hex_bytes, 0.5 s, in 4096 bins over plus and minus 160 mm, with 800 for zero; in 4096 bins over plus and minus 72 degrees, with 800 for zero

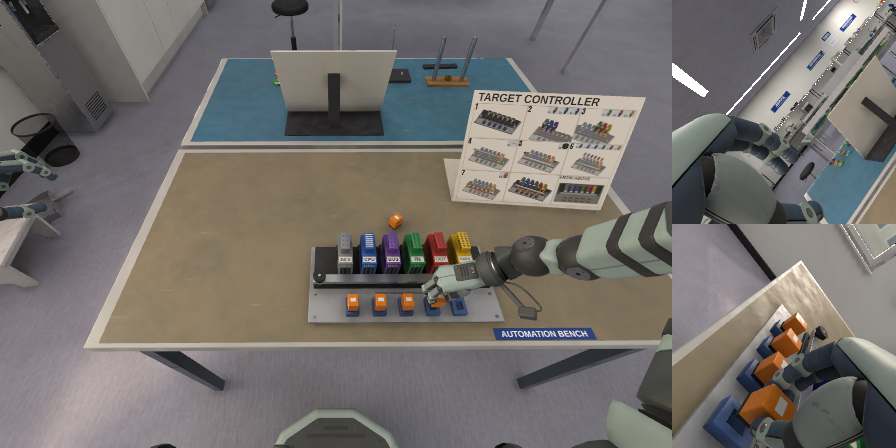R 217 606 264, -15 99 2, -99 -15 3, 17, tips 12 22 104, 20 52 106, 6 52 105, -8 36 47. L -418 311 295, 22 76 61, -27 65 -71, 34, tips 13 -16 104, 20 -63 105, 5 -63 105, -8 -34 55. Base. Head 0 53. Camera 1493, 0 80 61, 100 0 0

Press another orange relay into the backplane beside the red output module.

7F77D88A0810838815F8080080080080080080080080080080080080080080080080080080091F800800800800800800800800800800800800800800800800800
